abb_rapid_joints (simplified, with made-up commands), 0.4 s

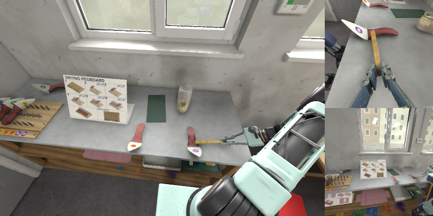R joints 47 67 -2 86 38 69 -1, 407 -191 33, 8 74 -66, 95 14 27, 13. Torso joints 410. Base. Head 6 49. Camera -2 143 764, 66 7 -75, 10 -99 0
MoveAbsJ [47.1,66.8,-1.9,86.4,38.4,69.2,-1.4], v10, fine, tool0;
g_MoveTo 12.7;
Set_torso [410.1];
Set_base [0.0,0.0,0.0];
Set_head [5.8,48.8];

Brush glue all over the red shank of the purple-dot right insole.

MoveAbsJ [46.3,65.3,-1.0,91.0,39.6,65.9,-2.4], v60, fine, tool0;
g_MoveTo 9.2;
Set_base [0.0,0.1,0.0];
Set_head [5.6,48.7];
